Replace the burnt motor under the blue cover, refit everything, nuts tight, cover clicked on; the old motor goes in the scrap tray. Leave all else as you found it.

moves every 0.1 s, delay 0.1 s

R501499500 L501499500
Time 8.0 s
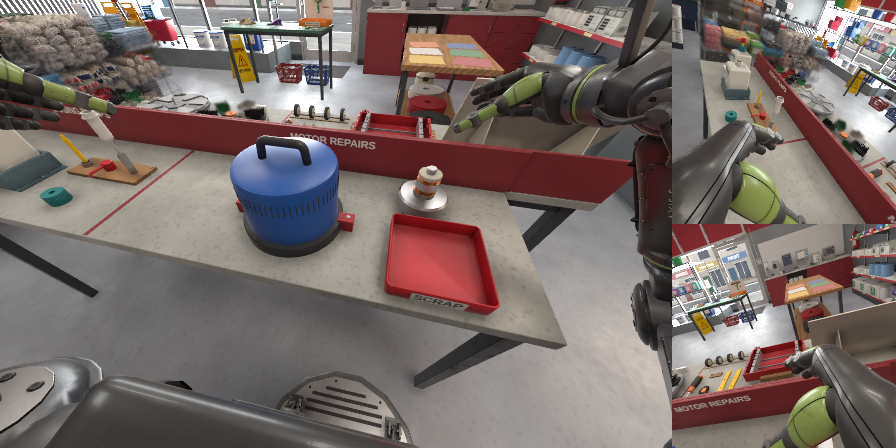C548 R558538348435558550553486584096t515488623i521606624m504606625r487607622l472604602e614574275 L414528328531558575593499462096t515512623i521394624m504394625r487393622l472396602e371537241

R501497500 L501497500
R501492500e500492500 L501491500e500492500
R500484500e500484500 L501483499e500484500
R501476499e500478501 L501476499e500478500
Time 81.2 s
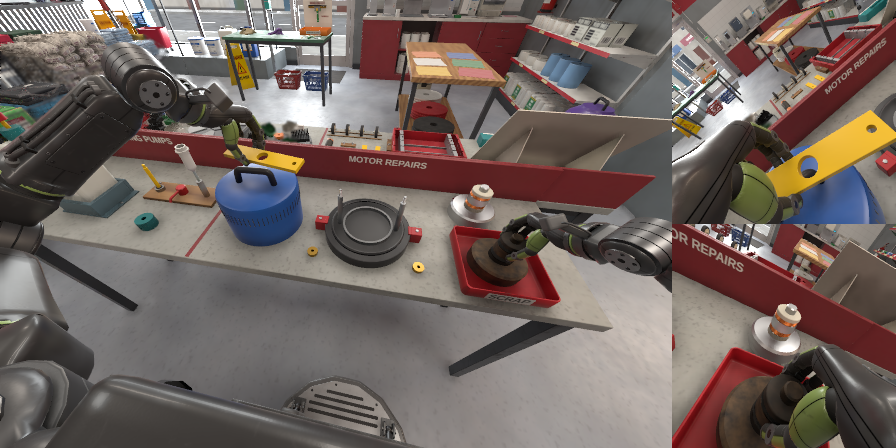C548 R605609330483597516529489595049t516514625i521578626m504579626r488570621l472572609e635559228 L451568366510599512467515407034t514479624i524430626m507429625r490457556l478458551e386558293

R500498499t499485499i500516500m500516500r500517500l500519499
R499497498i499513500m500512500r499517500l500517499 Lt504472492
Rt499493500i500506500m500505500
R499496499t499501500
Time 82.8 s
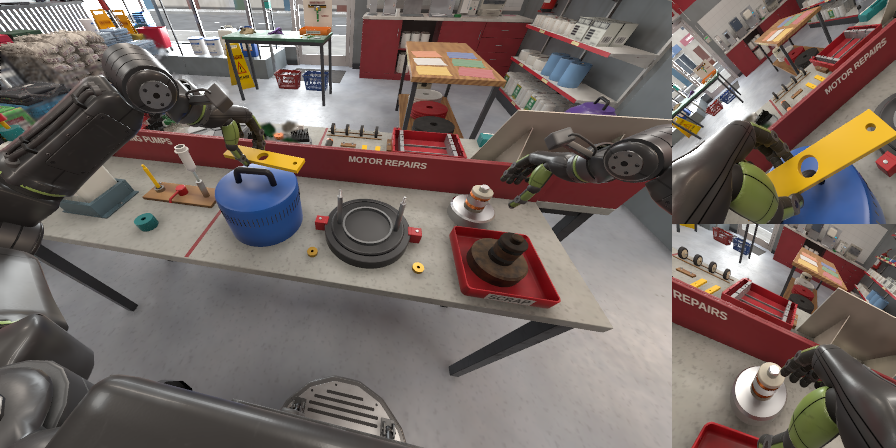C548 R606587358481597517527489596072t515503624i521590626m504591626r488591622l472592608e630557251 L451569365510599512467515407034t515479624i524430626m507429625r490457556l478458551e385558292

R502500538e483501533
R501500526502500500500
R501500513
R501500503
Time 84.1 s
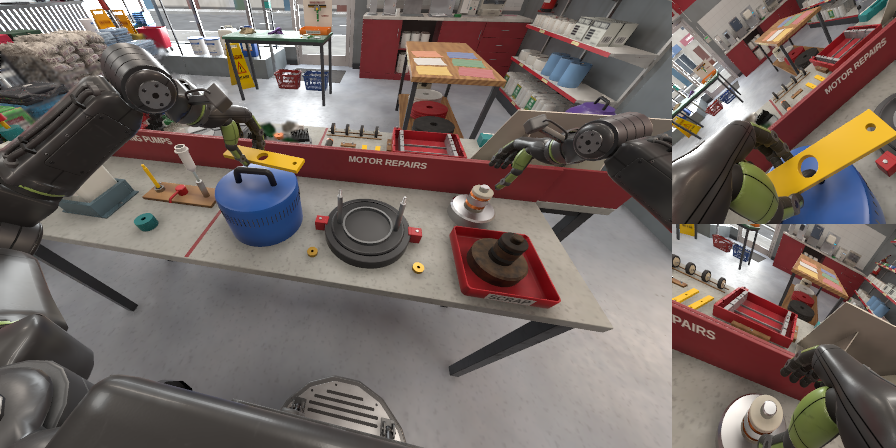C548 R607588373481596520526486595072t515503624i521590626m504591626r488591622l472592608e623558266 L451568365510599512467515407034t515479624i524430626m507429625r490457556l478458551e385558292

R501515509
R501527511
R501533509
R500533504
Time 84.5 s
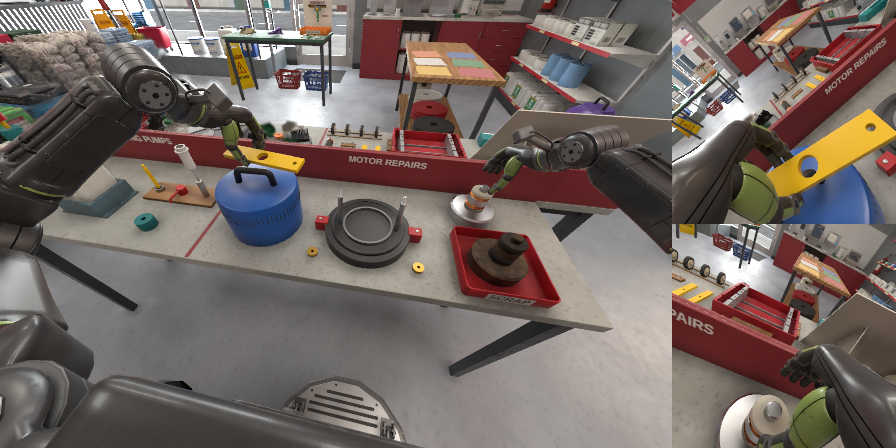C548 R608594376481596519526486595072t515503624i521590626m504591626r488591622l472592608e621561268 L451568365510599512467515407034t515479624i524430626m507429625r490457556l478458551e385558292

R500529500
R500523498
R500516498
R500508499
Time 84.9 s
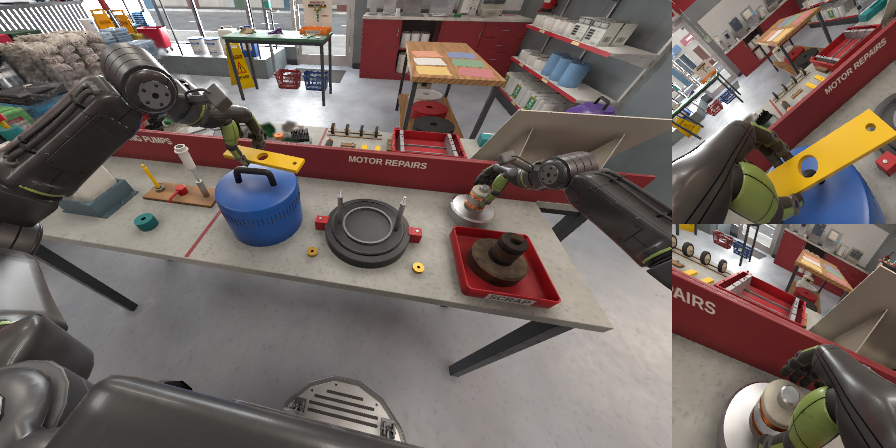C548 R608608377481596519526486595072t515503624i521590626m504591626r488591622l472592608e619566269 L451568365510599512467515407034t515479624i524430626m507429625r490457556l478458551e385558292

hold
hold
hold
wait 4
R500498498t500513500i500490499m500488499r500488500l501486501
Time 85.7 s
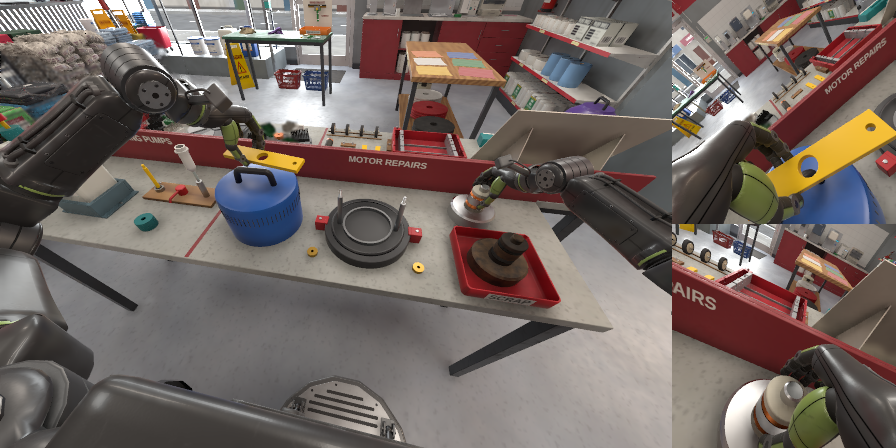C548 R608610378481596520526486595072t515503624i521590626m504591626r488591622l472592608e619567269 L451568365510599512467515407034t515479624i524430626m507429625r490457556l478458551e385558292

R501498498500499501500
Rt500512500i500489499m500488499r500488500l500488500
R500499499500500500500t500501500i500488500m500488500r500488500l500490500
Rt499498500i500488500m500501500r500488500l500496500
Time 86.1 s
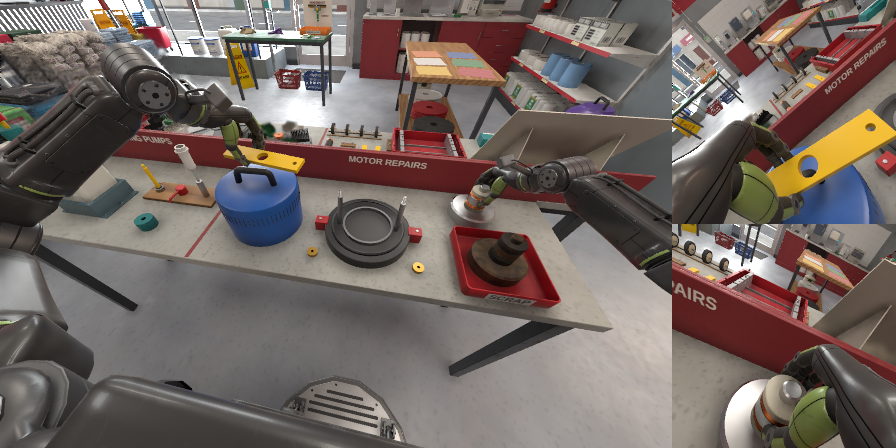C548 R608609377480596519526486596052t516513624i521580625m504579625r488579622l473578609e619567269 L451568365510599512467515407034t515479624i524430626m507429625r490457556l478458551e385558292

Rt500509499i500497500m500499499r500498500l500501500
Rt502532494i499491498m500496498
Rt504549484i499481495m500488497
Rt505550482i499476494m500487497
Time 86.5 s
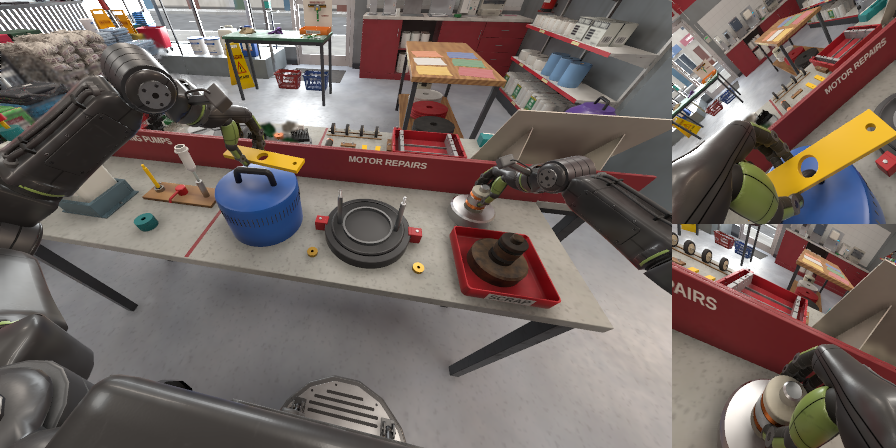C548 R608609377480596519526486596048t515515624i521578625m504579625r488573622l472576609e619567269 L451568365510599512467515407034t515479624i524430626m507429625r490457556l478458551e385558292

Rt505549481i499471493m501482496r500498500l500498500
Ri499471492r500497500l500497500
hold
hold
hold
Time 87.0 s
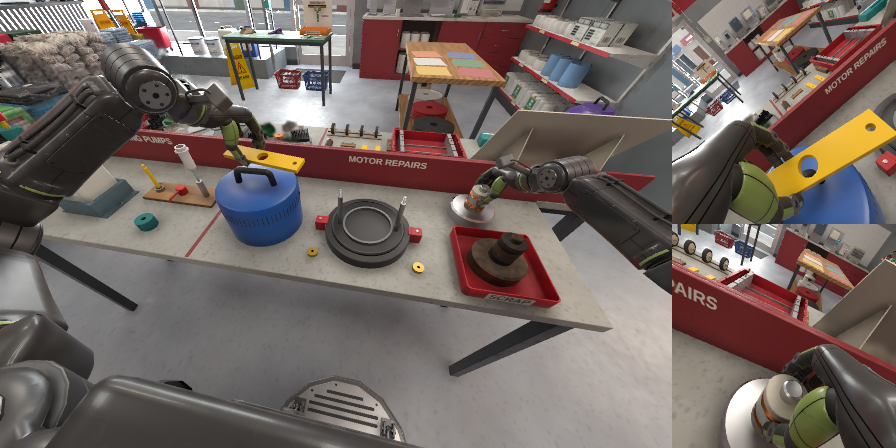C548 R608609377480596519526487596047t516516624i522578625m504579625r488572622l472574609e619567269 L451568365510599512467515407034t515479624i524430626m507429625r490457556l478458551e385558292

R500492499
R499484499e501492501
R495471499m500481495r500493498e502486500
R490458497
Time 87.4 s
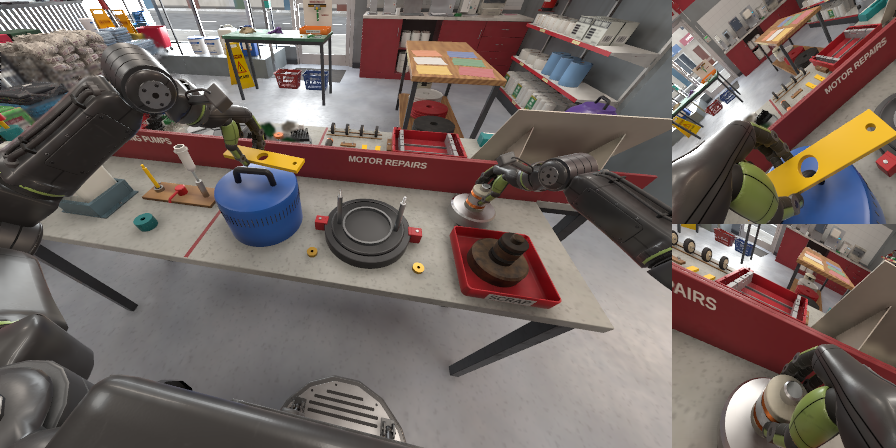C548 R607607377480596518526487596047t515516624i522578625m504579626r488572622l472573609e619566268 L451569365510599512467515407034t515479624i524430626m507429625r490457556l478458551e385558291

R487450495t505549480r500495499
R486443495i499471492r500498500
R484441496r501500500
R480445495500499500500
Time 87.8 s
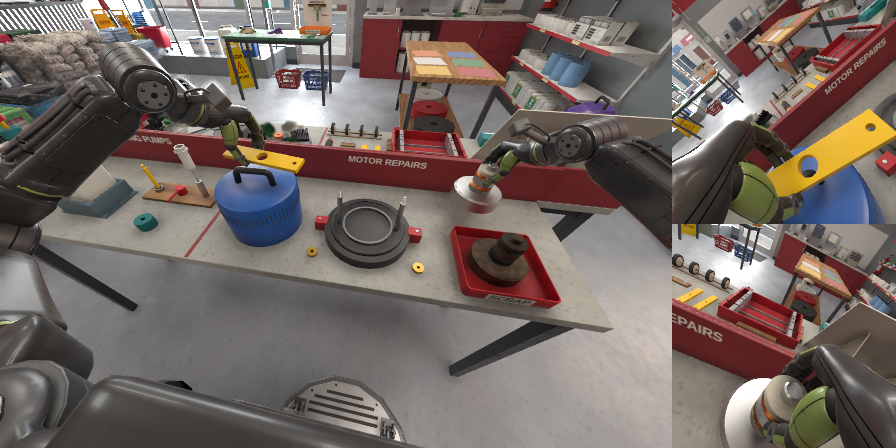C548 R602587376480596519526486596047t516516624i521578625m503579626r487570622l472573609e620559269 L451568365510599512467515407034t515479624i524430626m507429625r490457556l478458551e385558291

R475452493500498500500e495478507
R468457492500497500500r500497499
R461464490500496500500
R456473489501495500500 Lt504472492
